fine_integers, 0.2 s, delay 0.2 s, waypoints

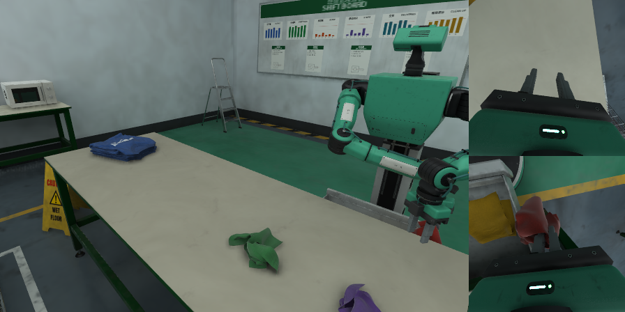R 359 263 804, 0 20 -98, 0 98 20, 9. L 677 239 930, -1 -1 -100, 60 80 -1, 42. Base. Camera 1563 296 1459, -67 -64 -37, -69 72 0
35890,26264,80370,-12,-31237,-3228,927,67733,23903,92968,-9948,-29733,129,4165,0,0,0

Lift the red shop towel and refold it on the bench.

35890,26264,81870,-16,-31238,-3224,547,67739,24185,93168,-9948,-29733,128,4165,0,6,-2
